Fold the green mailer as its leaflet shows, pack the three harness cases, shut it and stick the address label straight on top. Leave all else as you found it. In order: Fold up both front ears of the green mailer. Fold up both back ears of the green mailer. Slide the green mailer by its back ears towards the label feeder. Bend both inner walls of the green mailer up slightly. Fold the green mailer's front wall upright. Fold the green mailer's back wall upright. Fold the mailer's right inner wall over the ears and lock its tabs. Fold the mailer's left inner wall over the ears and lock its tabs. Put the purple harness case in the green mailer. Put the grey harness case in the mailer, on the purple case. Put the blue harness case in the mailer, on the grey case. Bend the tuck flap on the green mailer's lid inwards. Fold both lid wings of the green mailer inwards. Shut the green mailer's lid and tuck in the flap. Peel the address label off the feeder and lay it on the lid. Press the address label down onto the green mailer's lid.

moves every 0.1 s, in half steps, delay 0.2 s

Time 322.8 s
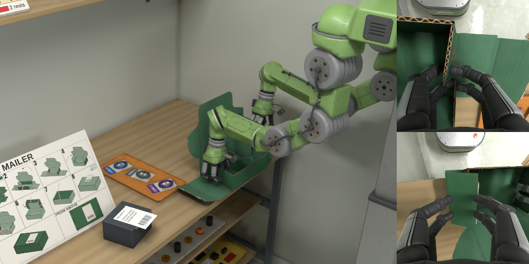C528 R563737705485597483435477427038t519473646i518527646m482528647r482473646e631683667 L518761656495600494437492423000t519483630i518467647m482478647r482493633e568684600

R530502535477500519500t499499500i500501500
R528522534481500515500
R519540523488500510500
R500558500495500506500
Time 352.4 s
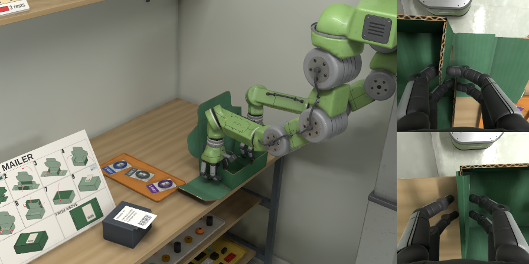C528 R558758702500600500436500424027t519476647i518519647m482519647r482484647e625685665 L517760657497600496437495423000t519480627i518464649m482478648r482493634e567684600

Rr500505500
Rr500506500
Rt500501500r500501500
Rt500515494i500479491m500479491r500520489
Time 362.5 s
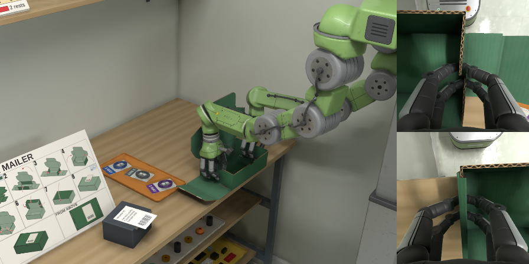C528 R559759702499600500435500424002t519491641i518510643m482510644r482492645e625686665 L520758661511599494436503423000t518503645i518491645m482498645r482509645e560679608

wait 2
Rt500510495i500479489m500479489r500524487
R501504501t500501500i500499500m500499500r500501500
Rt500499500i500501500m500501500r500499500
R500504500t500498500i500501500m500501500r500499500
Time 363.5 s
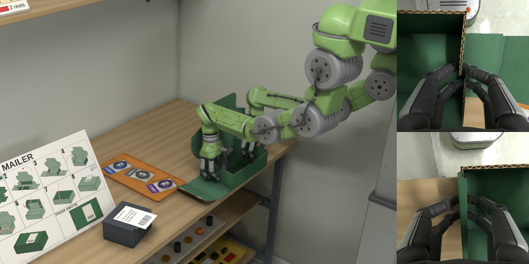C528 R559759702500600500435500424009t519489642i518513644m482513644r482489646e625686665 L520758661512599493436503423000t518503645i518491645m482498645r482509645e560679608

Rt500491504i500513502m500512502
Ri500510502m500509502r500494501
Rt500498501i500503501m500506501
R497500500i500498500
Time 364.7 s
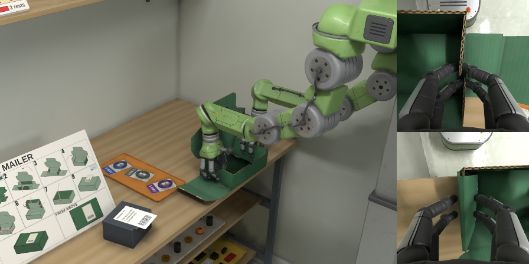C528 R558753702490599489436486425029t519484647i518528647m482529647r482482647e628685666 L520758661512599493436503423000t518503645i518491645m482498645r482509645e560679608

Rr500506500
R497500500t500507497i500492498m500493498r500507497
Rt500521490i500473490m500473491r500525487
Rt500531482i500457478m500458479r500540473
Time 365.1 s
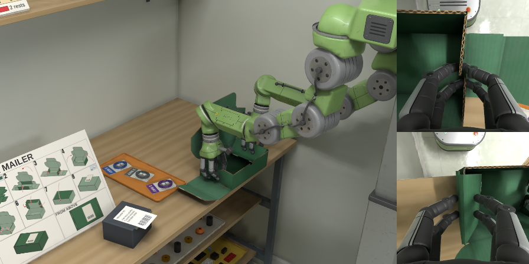C528 R559751702487598484437479426027t519485647i518528647m482529647r482486648e629684667 L520758662512599493436503423000t518503645i518491645m482498645r482509645e560678608

Rt500531480i500457475m500458476r500541469
R497500500t500524484i500465479m500467481r500534474
Rr500533475
hold
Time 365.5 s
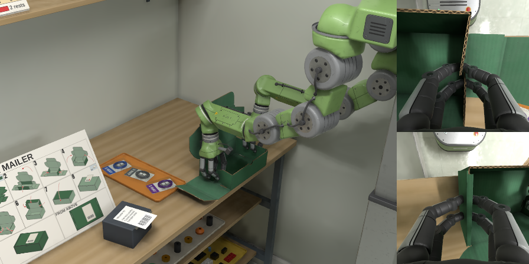C528 R559751702487598484436480426003t519497642i518515643m482515643r482496642e629685667 L519758662512599493436503423000t518503645i518491645m482498645r482510645e560678608

R497500497499500501500
hold
hold
R497502497508500494500
R497504497516500488500
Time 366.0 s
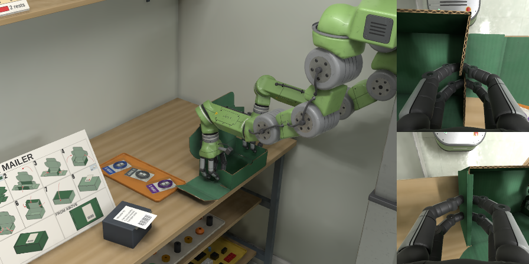C528 R559751702487598484436479426003t519497642i518515643m482515643r482496642e629685667 L519758662512599493436503423000t518503645i518491645m482498645r482510645e559678608

R497504497519500485500
R497506497518500484500
R497506497519500482500
R497508497520500483500
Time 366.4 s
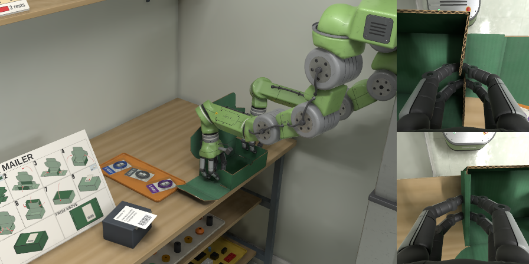C528 R559752703496600495435494424002t519496643i518515643m482515642r482496642e627684666 L519758662512599494436503423000t518503645i518491645m482498645r482509645e560678608

R497512497520500483500
R499514499518500484500i500467482m500469483r500534474
R499514499511500488500
R500514500
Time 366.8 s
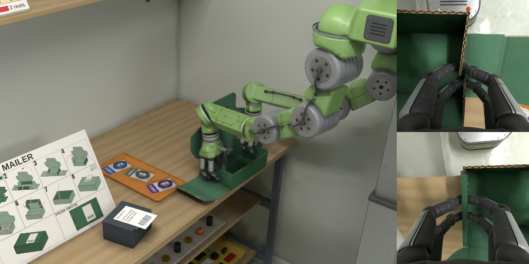C528 R559752702508599510436512424002t519496643i518513641m482513641r482495643e623684664 L519758662512599494436503423000t518503645i518491645m482498645r482509645e559678609

R501514501501500499500i500469483m500471484r500535472
hold
hold
Rt500513492i500483493m500484493r500520488
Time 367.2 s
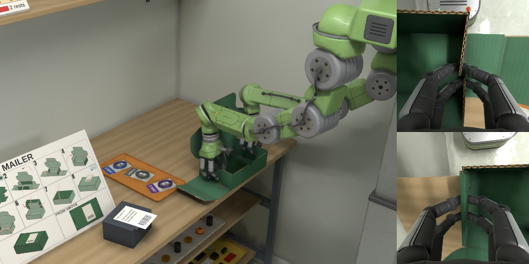C528 R559752702511599513436517425002t519495643i518513641m482513641r482495643e621683664 L519758662512599494436503423000t518503645i518491645m482498645r482509645e559678609

R501512501t500501500i500499500m500499500r500501500
R501510501t500499500i500501500m500501500r500499500
Rt500499500
R501508501t500499499i500501500m500501500r500499499
R501502501t500498500i500501501m500502501r500499500
Rt500498500i500501501r500499500
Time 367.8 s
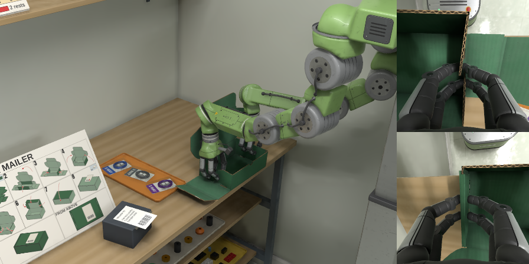C528 R558753702511599513436517425007t519493644i518515642m482515641r482493644e621683664 L519759662512599494436503423000t518503645i518491645m482498645r482509645e559678608

Rt500499500i500501500
hold
hold
hold
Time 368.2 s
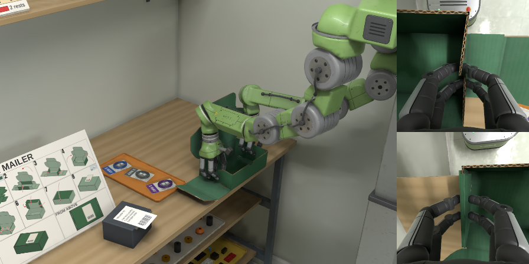C528 R558753702511599513436517425011t519491644i518517642m482517642r482492644e621683664 L519759662512599494436503423000t518503645i518491645m482498645r482509645e560678608

R500492497505502515500t499498501i500502503m500502503r500500501
R498484496510502531500t499508497i500487498m500487498r500514494
R500482497513500533500t500520489i500470487m500470486r500530481
R500486497516498533500t500528482i500460476m500461476r500539470
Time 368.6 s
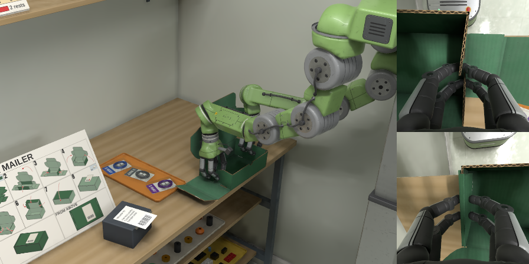C528 R558752702507599514435515425012t519491644i518519643m482519643r482491644e624684663 L519759662512599493436503423000t518503645i518491645m482498645r482509645e560678608

R499488499519498533500t500520488i500471484m500470483r500531478
R499490499520498534500t500514492i500477489m500475487r500525484
R497490500523498534500t500511495i500481492m500478489r500521487
R497490500523496534500t500510496i500484494m500480490r500519489
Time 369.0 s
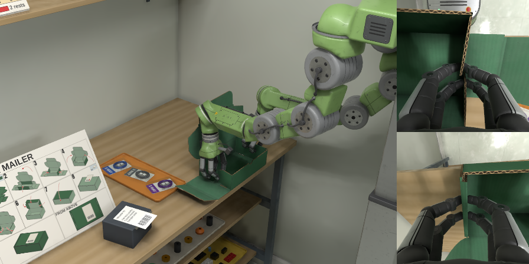C528 R558749702483595525433507426002t518495642i518513642m482514644r482496643e639688656 L519758662512599494436503423000t518503645i518491645m482498645r482510645e559678608

R500492500523496534500t500509496i500486495m500482491r500517490
R501492499521500536500t500508496i500489496m500485492r500514491
R503494500519504536500t500506497i500491497m500487493r500512493
R501496501514508535500t500505498i500493498m500488494r500509495
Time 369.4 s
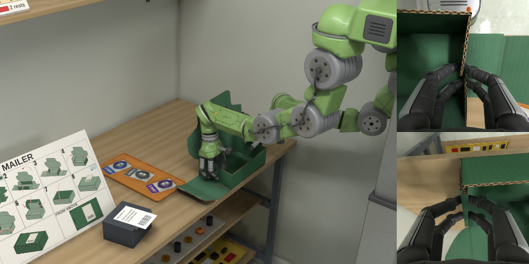C528 R557747703461584538434503425003t518494643i518513642m482515645r482496644e653691650 L519758662512599494436503423000t518503645i518491645m482498645r482510645e559678609

R501498501506514532500r500507496
R503500503497518530500t500506498m500484493r500506497
R503500503491520524500t500508496i500492497m500483492r500503498
R502500504488520519500t500510495i500493497m500484493r500500501
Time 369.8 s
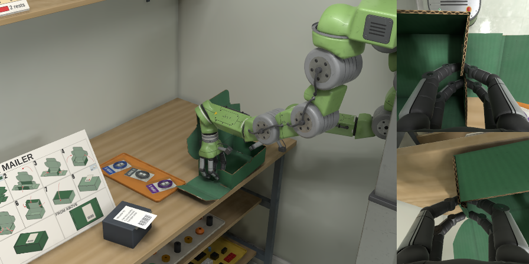C528 R557746703445569548430493429006t518492644i518513643m482518645r482499642e663692646 L519758662512599494436503423000t518503645i518491645m482498645r482510645e559678609

R503502503489514512500t500511495i500495498m500488495r500503498
R503502503492510506500
Rt500514494i500494498m500485494r500505497
hold
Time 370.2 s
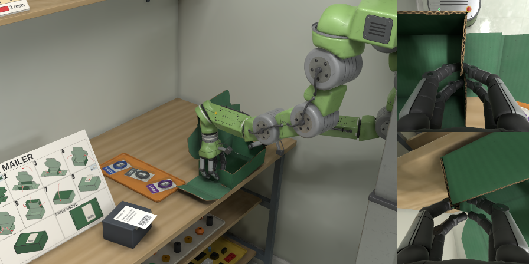C528 R558746703442564550424478439009t518488645i518513643m482517644r482501641e665692646 L519758662512599494436503423000t518503645i518491645m482498645r482510645e559678609

Li500542467r500457467
Rr500501500
R500500503t500512494i500495498m500486495r500499501
R499504504493502493500
R499508507488502486500i500496499m500487495r500498501
R499512507486502482500
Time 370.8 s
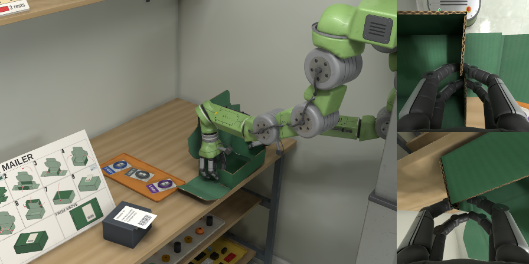C528 R558746704442564550423477441010t518488646i518514643m482518644r482505639e665692646 L519758662512599494436503423000t518503645i518491645m482498645r482510645e559678609

R499516504485502481500m500489496
R499518504485502481500
R499522504485502481500t501515493i500494497m500487496r500502499
Rt500514494i500489495m500485496r500503499
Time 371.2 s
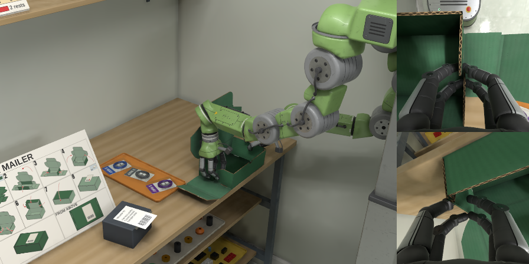C528 R558748705449574544421480443011t518487646i518514644m482517643r482503640e660692647 L519758662512599494436503423000t518503645i518491645m482498645r482510645e559678609

R501522501t500515492i500487494m500481494r500505498
R501522501495502493500t500516492i500487494m500479493r500506498
Ri500489495r500505499
Rm500480494
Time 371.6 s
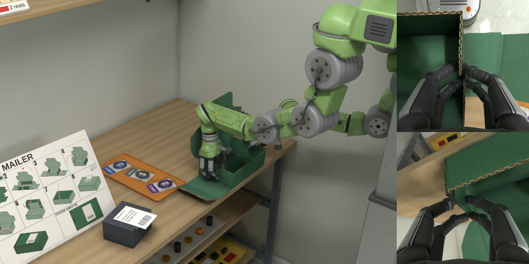C528 R558748705454579541420482443006t518488646i518511643m482519643r482504637e656692649 L519758662512599494436503423000t518503645i518491645m482498645r482510645e559678609

hold
R501522501494502492500t501515493i500491495m500481494r500504499
R500522503491502486500
R500524503485502481500
R500526506483502477500t500514493i500492496m500482495r500502501
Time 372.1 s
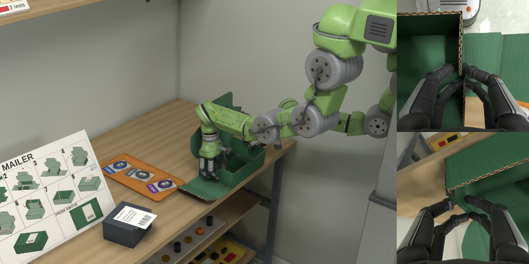C528 R558748705454579540419482443006t518488646i518510642m482520643r482505637e656692649 L519758662512599494436503423000t518503645i518491645m482498645r482510645e559678609

R500528506483502477500
R502528504486502482500
Rt500516492i500490496m500479494r500502502 Li500542468m500542464
hold
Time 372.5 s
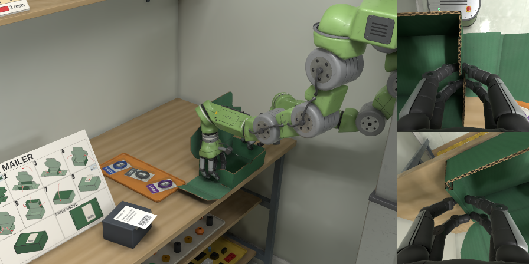C528 R557748705462586533418486444006t518488646i518510642m482521644r482507635e650691651 L519758662512599494436503423000t518503645i518491645m482498645r482510645e559678609

Ri500489495m500477492r500502502
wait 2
R504528501500504497500t501524486i500478487m500466484r500511495
R506528500504504501500t501530480i500470480m500458476r500519488
R506526500506502503500i500470480m500457476
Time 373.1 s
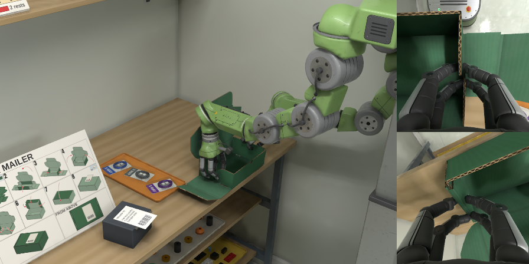C528 R557748705462587533418486444006t518489646i518510642m482521644r482507635e649691652 L519758662512599494436503423000t518503645i518491645m482498645r482510645e559678609

R508522500506502505500
R508520500506504508500m500457475r500510494
R508520500506504508500r500504500 L507518493
R508520500503504506500
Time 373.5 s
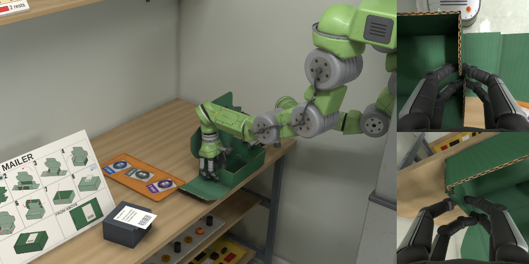C528 R557749705456581539420484443004t518489645i518509641m482520645r482520626e653691650 L519758662512599494436503423000t518503645i518491645m482498645r482510645e559678609

hold
R506520500
hold
hold
R506522503493504493500
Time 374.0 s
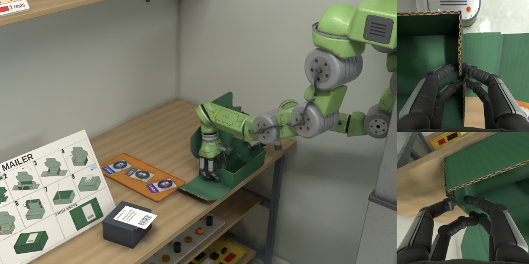C528 R557749705453578541420483442004t518489644i518509641m482520645r482520627e656692648 L519758662512599494436503423000t518503645i518491645m482498645r482510645e559678609

R504522504488504486500
R504524504485504484500
R504526504485504481500
R506528505485506481500
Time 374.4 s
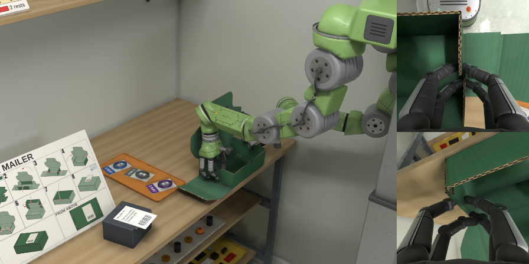C528 R557749705457582538420484443004t518489645i518508641m482520644r482520626e654691649 L519758662512599494436503423000t518503645i518491645m482498645r482510645e559678609

R506528505485506481500
Ri500472482m500458476r500501502
hold
hold
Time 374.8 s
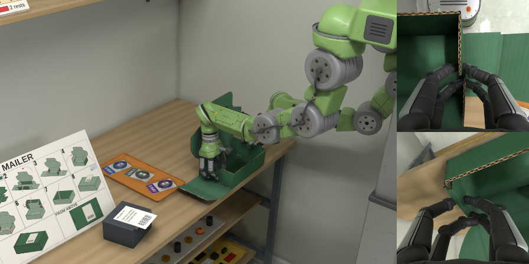C528 R557749705465588532419488443004t518488645i518508641m482519643r482521626e648691652 L519758662512599494436503423000t518503645i518491645m482498645r482510645e559678609

R510524501500506503500
R511520499508506512500
R511514499512506519500
R510510498514506521500
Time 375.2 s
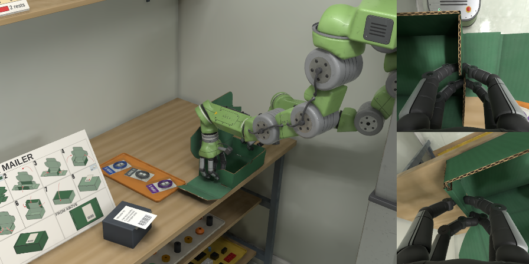C528 R557749705461586535419486443004t518488645i518507641m482519644r482520626e649691652 L519758662512599494436503423000t518503645i518491645m482498645r482510645e559678609

R508508497514504521500
R507506495512504519500
R506504497508504512500i500471481r500503501
hold
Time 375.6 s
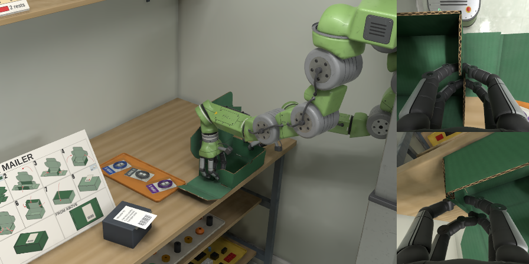C528 R558748705449574544421480442004t518489645i518508641m482518645r482519627e658692648 L519758662512599494436503423000t518503645i518491645m482498645r482510645e559678609

R501506499499502501500
hold
hold
L505520491501500501500
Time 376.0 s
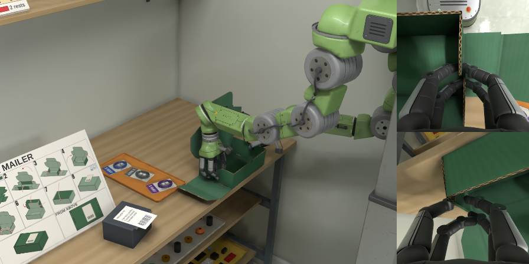C528 R558748705447571546422479442004t518489645i518508641m482517644r482518626e661692647 L519758662512599494436503423000t518503645i518491645m482498645r482510645e559678609

Rt500529482i500471480 L505520491506500505500
L507520493505500507500
L507522493505500507500
hold
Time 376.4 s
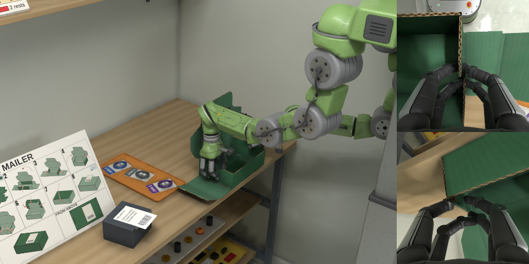C528 R558748705447571546422479442004t518489645i518508641m482517644r482518626e661692647 L519758662508600497436503423000t518503645i518491645m482498645r482510645e561680606

L505520491500502500500
hold
hold
R503506500499510499500
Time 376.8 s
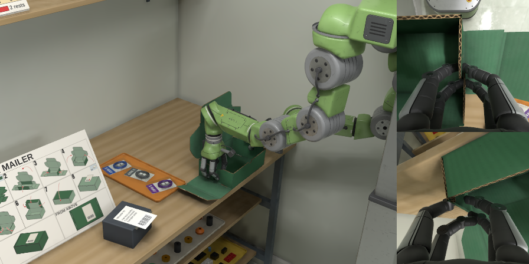C528 R558748705447571547421479442003t518489645i518508641m482517644r482518626e661692647 L519758662504600500436503423000t518503645i518491645m482498645r482510645e564681604

R503508500497518497500
R501510501494516495500
R500514503491512492500
R502518504487510488500
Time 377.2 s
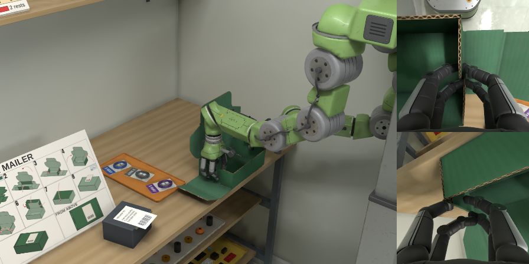C528 R558748704450571549418480447004t517488645i518507641m482518644r482519626e660692647 L519758662504600500436503423000t518503645i518491645m482498645r482510645e564682604

R502520507484508485500
R502524507482506484500t502532480m500461477
R503528508482506481500
R503532508481506480500
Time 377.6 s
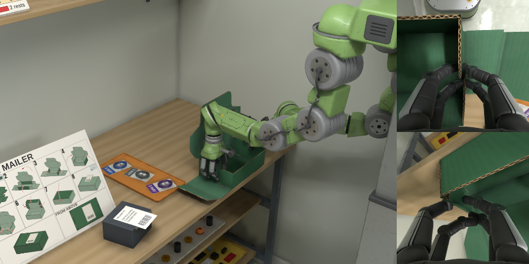C528 R557748704457578546415482450004t517486646i518506641m482518643r482520625e656692649 L519758662504600500436503423000t518503645i518491645m482498645r482510645e564681604

R503534508481506480500t502534479i500474482m500461480r500500505
R505534510
R506534508
hold
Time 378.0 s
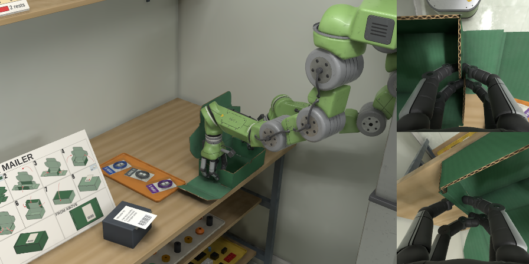C528 R557748705464585538414485451004t517485647i518505641m482518640r482521624e650691651 L519758662504600500436503423000t518503645i518491645m482498645r482510645e564681604

hold
hold
R507530507497506500500
R509524505502504507500
R509520502505502510500
